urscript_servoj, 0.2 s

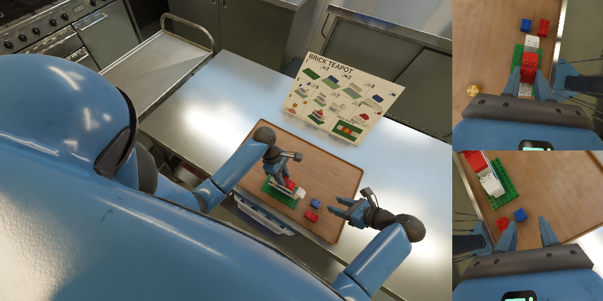R joints 16 3 96 38 -96 98, 485 -189 931, 19 59 -79, 95 -31 0, 46. L joints -11 4 103 32 -98 110, 453 23 959, 1 -53 -85, -100 -2 0, 31. Torso joints 787. Base. Camera 84 38 1696, 41 28 -87, 57 -82 0
servoj([0.2783, 0.0566, 1.6819, 0.6671, -1.6808, 1.7070]) # right
rq_move(131) # right
servoj([-0.1969, 0.0710, 1.7925, 0.5511, -1.7059, 1.9115]) # left
rq_move(172) # left
set_torso([0.787])
set_base([0.000, 0.000, 0.0000])

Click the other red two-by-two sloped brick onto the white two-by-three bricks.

servoj([0.2782, 0.0573, 1.6808, 0.6671, -1.6807, 1.7071]) # right
servoj([-0.2004, 0.0717, 1.7885, 0.5484, -1.7020, 1.9142]) # left
rq_move(255) # left
set_base([0.000, 0.000, 0.0002])
